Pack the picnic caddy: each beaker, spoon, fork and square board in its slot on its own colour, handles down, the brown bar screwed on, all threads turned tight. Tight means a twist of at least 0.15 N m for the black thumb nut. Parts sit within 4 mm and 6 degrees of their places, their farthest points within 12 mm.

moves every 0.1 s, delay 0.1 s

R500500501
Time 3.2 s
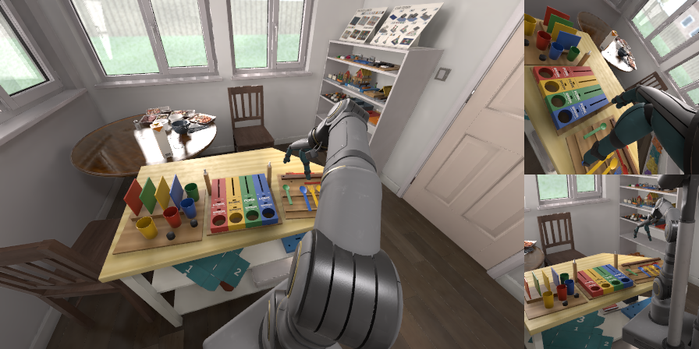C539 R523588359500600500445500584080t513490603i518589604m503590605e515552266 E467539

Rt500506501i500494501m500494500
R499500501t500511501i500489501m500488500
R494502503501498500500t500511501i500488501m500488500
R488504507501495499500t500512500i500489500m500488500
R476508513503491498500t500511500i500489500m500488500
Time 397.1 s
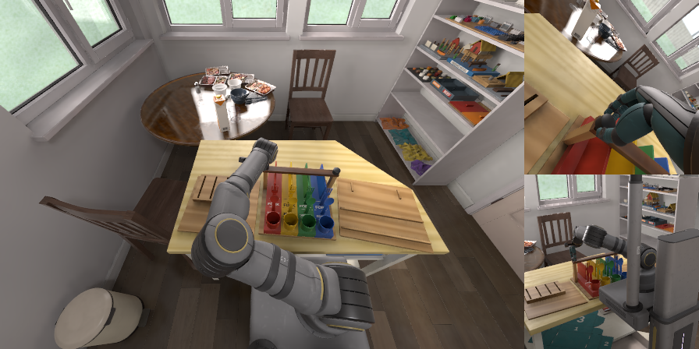C552 R502640375500600500516500599021t513522604i518555605m503556606e482577275 E500552

Rt500509498
Rt500506499i500496499m500495499
R501499500500499500500t500502500i500499500m500498500
R501499500500498500500t500499500i500501500m500501500
R501499499499496500500t500499500
R501499499499495500500t500498500i500502500m500502500
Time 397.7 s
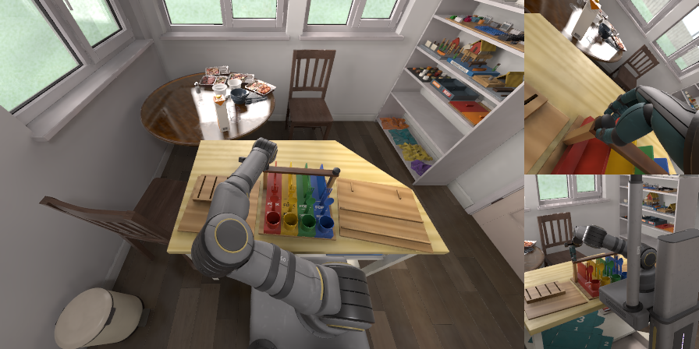C552 R502640376500600500515500599024t513520605i518557605m503557606e483577275 E500552

R501499500500492501500t500498500i500502500m500503500
R501500500500488501500t500495500i500506500m500507499
R501500500500478500500t500496500m500506499
R502500500499466500500t500498500i500504500m500504499
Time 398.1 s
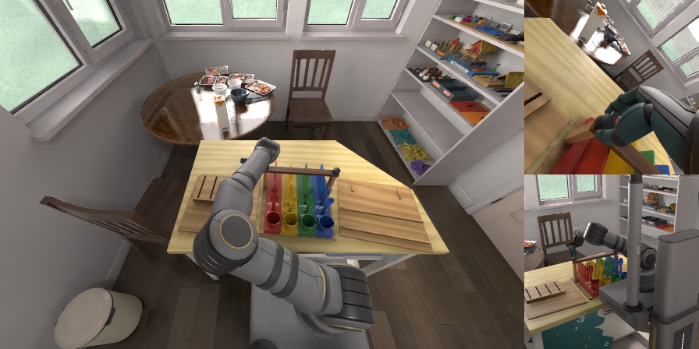C552 R501640375500600500505500600031t513517605i518561605m503561606e486572276 E500552

R502500500499452500500m500501500e536469526
R502499500500441501500
R501498501501435501500
R501498501501432501500
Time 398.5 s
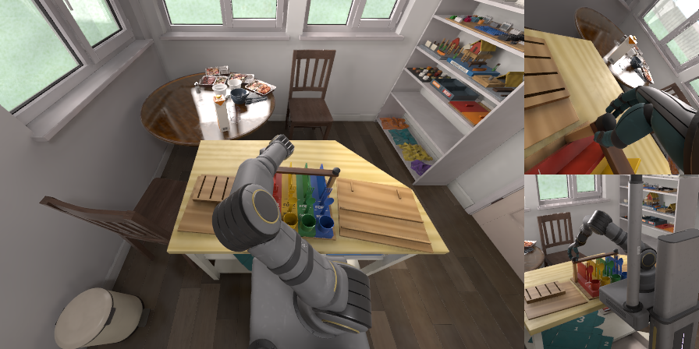C551 R502641375500600498452502587035t513516605i518563605m503564605e498563287 E500552

R501498500501431501500e527514548
R502499500500431501500
R502500499500431500500
R503501499499432500500
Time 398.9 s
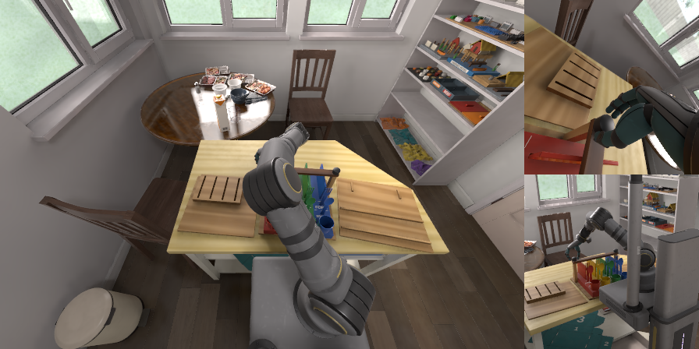C552 R501640375500600500407500536035t513516605i518563605m503564605e505566299 E500552

R503501499499439500500
R503501499499449501500
R502500499499467501500
hold
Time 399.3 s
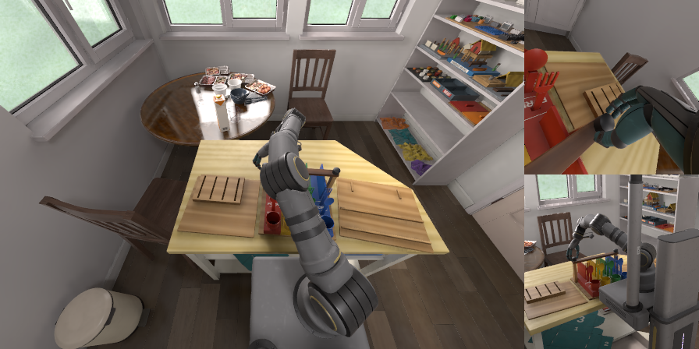C552 R502640375501600500406501465035t513516605i518563605m503564605e512577312 E500552

hold
hold
hold
Rt500504500i500497500m500497500
Rt500506500i500495500m500495500
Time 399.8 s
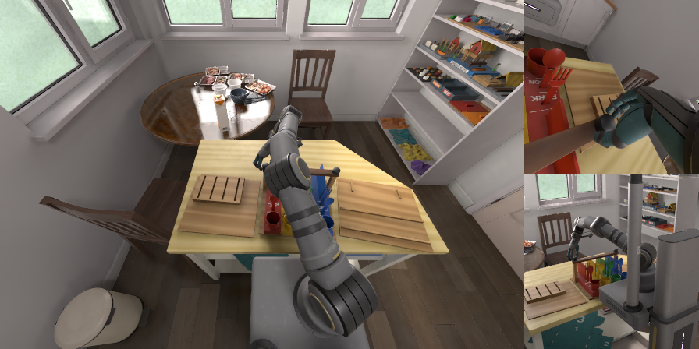C552 R502640375500600500413500451034t513516605i518563605m503563605e514580314 E500552

Ri500495500m500495500
Rt500505500i500495500m500495500
Rt499500500i500495500m500495500
Rt500499500i500495500m500495500
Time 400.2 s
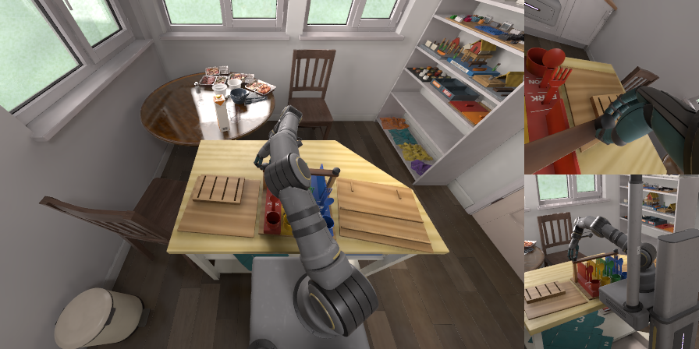C552 R502640375500600500412500452024t513520605i518557606m503557606e514580314 E500552

Rt500502499i500498499m500499499
R501500500t501509498i499496499m500499499
Rt501515497i499494498m500498499
Rt501516496i499492498m500496499
R500499500500502500500i500491497
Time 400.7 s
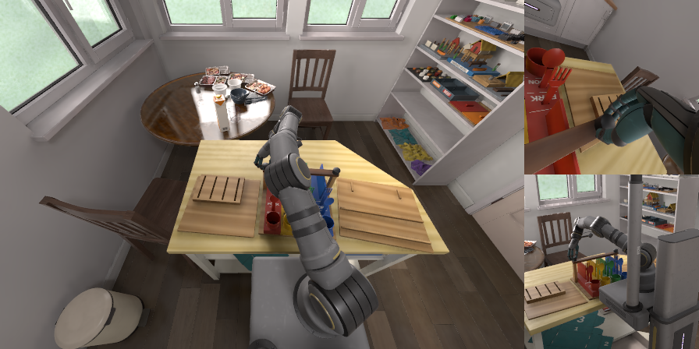C552 R502640375500600500412500452022t513522605i518557605m503556605e514580314 E500552

R500499500500513500500m500495498
R500499500500526500500
R500499500501541500500e483474476
R500499500500552499500
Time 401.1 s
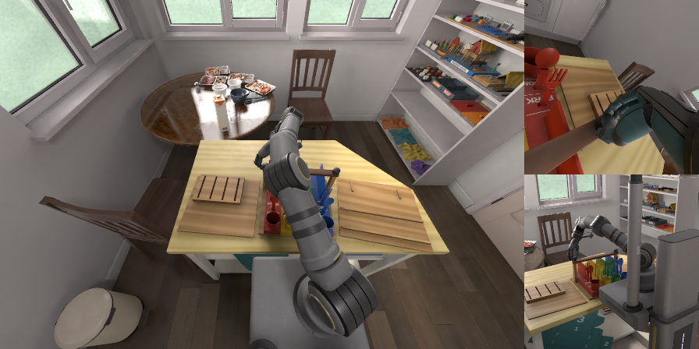C552 R502640375500600500405500468021t513522604i518556605m503555605e511576310 E500552

R500499500500558500500
R500499500500560500500
R500499500500561500500
R500499500500561500500e477481455
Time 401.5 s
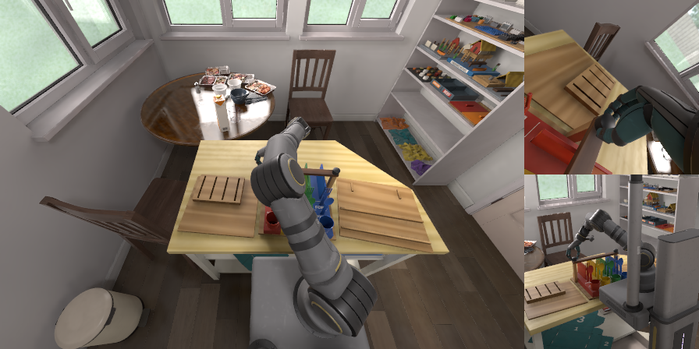C552 R502640375500600500406500533021t513522604i518556605m503555605e504566298 E500552

R500499500500561500500
R500499500500561500500
R500499501500561499500
R501499501501560499500e461522463
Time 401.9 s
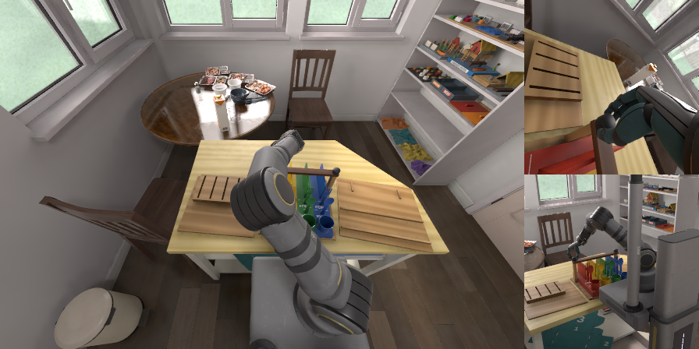C552 R502640375500600499443501582021t512522604i518556605m503555605e499563287 E500552

R500499501501554499500
R500498501502545499500
R500498501501529499500
R501498501501515500500
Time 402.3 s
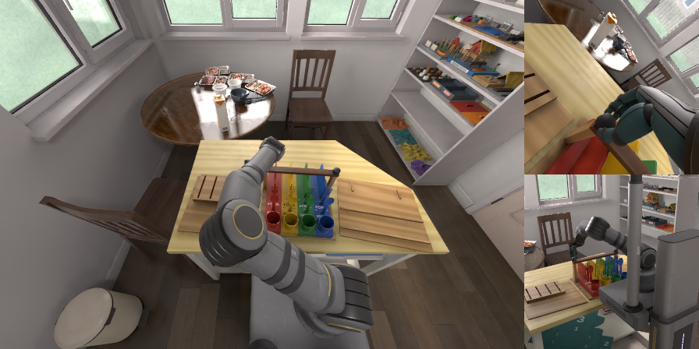C552 R502640375500600500508500600021t512522604i518556605m503556605e484574275 E500552

hold
R501499501t504514497m501496499
hold
hold
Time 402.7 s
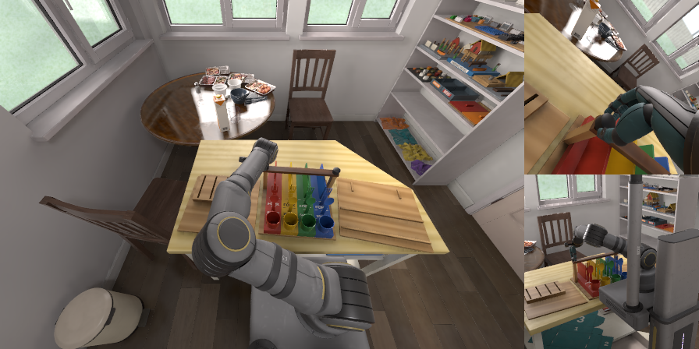C552 R502640375500600500516500599021t512522604i518556605m503556605e483576275 E500552

R501499500500499500500t501507498i499495499m500498499
R500499500500498500500t499500500i500501500m499500500
R500499500500496500500t499499500m500501500
R501499500499495500500t500499500i500502500m500502500
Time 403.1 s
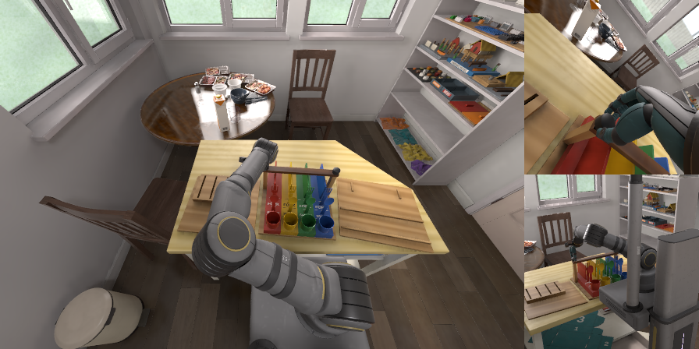C552 R502640375500600500515500599023t512521605i518557605m503556605e483575275 E500552

R501499500499492500500t500498500i500502500m500502500
R501499501500488500500t500497500i500503500m500503500
R501500500500478500500t500494500i500504500m500505500
R501501500500466500500t501496500
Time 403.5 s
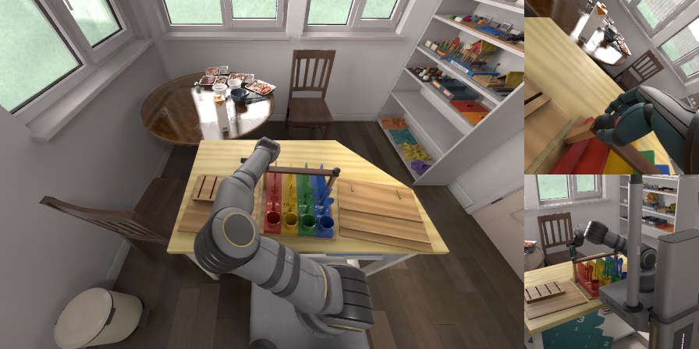C552 R502640375500600500507500600027t512519605i518560605m503559605e485573276 E500552

R502500500499452500500e538468527
R502499500500441500500
R501498500501435501500
R501498500501432501500e530504546
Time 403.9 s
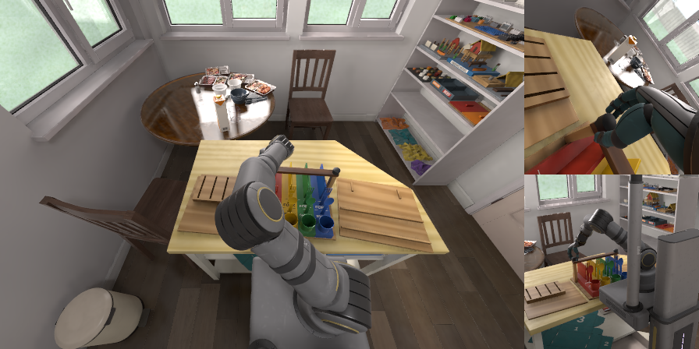C551 R502641375501600499452501587035t513515605i518563605m503563605e499562287 E500552

R501498500500431501500i499500500
R502499500500430500500
R502500499499431501500
R503501499499432501500
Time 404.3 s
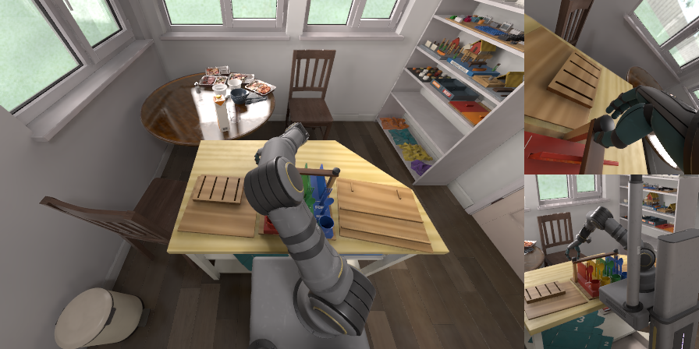C552 R501640375501600500407501536035t513515605i518563605m503563605e505566299 E500552

R503501499499439501500
R503501499499449500500
R502500499499468500500
R501500499500484500500
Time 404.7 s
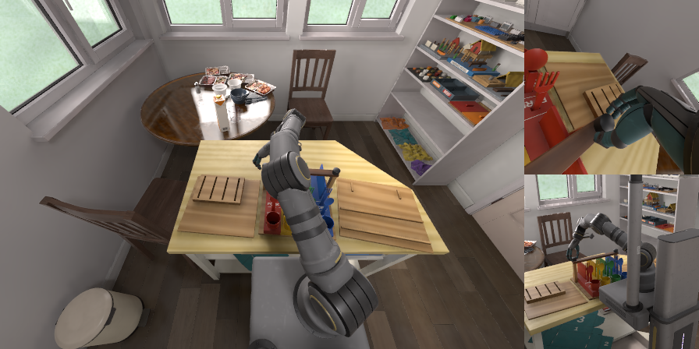C552 R502640375500600500409500459035t513515605i517563605m503563605e514579314 E500552

hold
hold
hold
Rt500504500i500498500m500497500
Rt500506500i500496500m500495500
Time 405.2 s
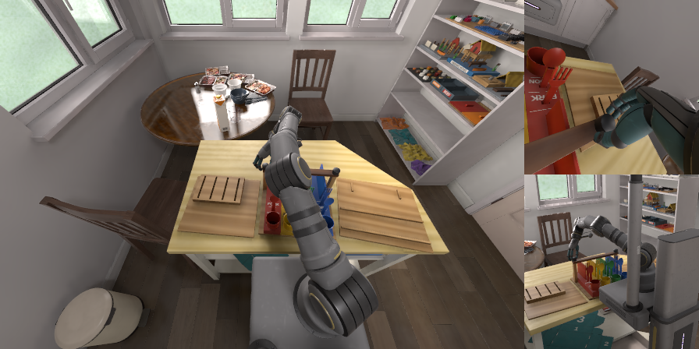C552 R502640375500600500413500451035t513515605i517563605m503563605e514580314 E500552

Ri500496500
Rt500505500i500495500m500495500
Rt500500499i500496500m500495500
Ri500496500m500495500
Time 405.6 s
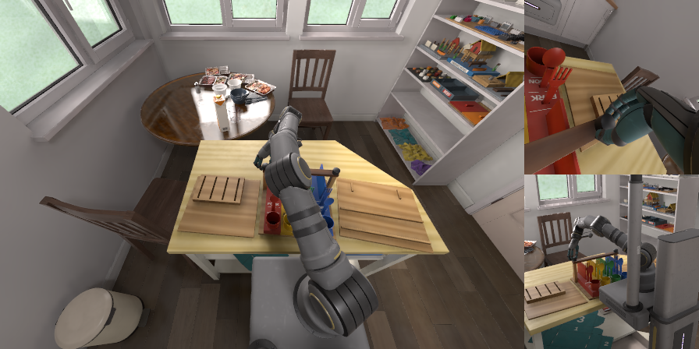C552 R502640375500600500412500452025t513520605i517558605m503557605e514580314 E500552

Ri500495500m500495500
Rt500505500i500499500m500500499
Rt501510499i500497499m501499499
Rt501515497i500495498m501498498
